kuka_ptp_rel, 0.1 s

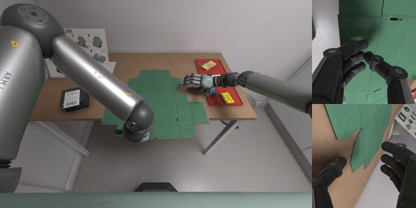R joints 75 48 -100 68 -17 40 47, 701 -197 854, 32 82 -47, -5 52 85, 60, tips 0 -40 145, 23 38 146, 0 37 146, -23 38 146. L joints 106 6 -124 132 -69 -30 33, 411 63 833, 43 0 -90, 90 0 43, 0, tips 0 9 144, 23 -2 146, 0 -6 147, -23 -2 146. Torso joints 686. Base. Head 0 52. Camera 131 -2 1405, 61 0 -79, 0 -100 0

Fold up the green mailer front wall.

R: PTP_REL {A1 -0.02, A2 -0.08, A3 0.03, A4 -0.02, A5 0.00, A6 -0.06, A7 0.01}
R: GRIP(59.9)
L: PTP_REL {A1 -0.04, A2 0.27, A3 -0.12, A4 0.01, A5 0.12, A6 -0.13, A7 -0.30}
